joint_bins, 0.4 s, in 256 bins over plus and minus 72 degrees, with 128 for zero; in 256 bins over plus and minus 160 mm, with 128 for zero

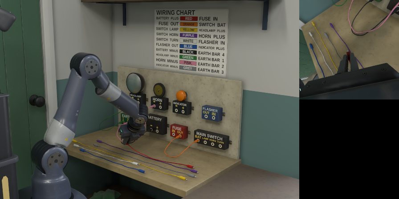R joints 13 31 96 49 58 -111, 516 40 836, 24 60 -76, 93 -37 0, 10. Torso joints 350. Base. Camera -749 -1180 1432, 74 63 -22, 65 -76 0

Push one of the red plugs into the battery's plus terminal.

127 120 135 133 110 148 0 128 128 128 128
